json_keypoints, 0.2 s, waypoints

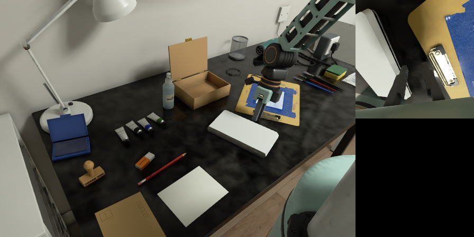R 510 131 10, -18 11 -98, 83 -52 -21, 28. Camera -196 319 544, 77 10 -63, 16 -99 4
{"arm": {"points": [531.8, 118.3, 127.2, 490.4, 144.0, 15.0, 530.0, 118.9, 4.9]}}

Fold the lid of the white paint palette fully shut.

{"arm": {"points": [512.5, 138.7, 147.8, 469.3, 161.3, 35.5, 510.7, 139.0, 25.4]}}
